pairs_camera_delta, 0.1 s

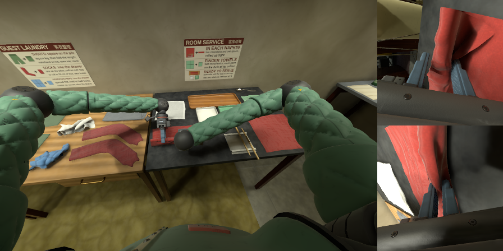R -34 83 744, -7 10 99, 8 99 -9, 9. L -144 89 728, 9 99 -9, -6 10 99, 36. Base. Head -7 46. Camera 1430, 0 -69 -72

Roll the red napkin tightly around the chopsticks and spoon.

R: position x=+0 y=+0 z=+0 grip=-1 | L: position x=+0 y=+0 z=+0 | base forward=+0 left=+0 turn_left=+0.0 | head pan=-0.1 tilt=+0.0
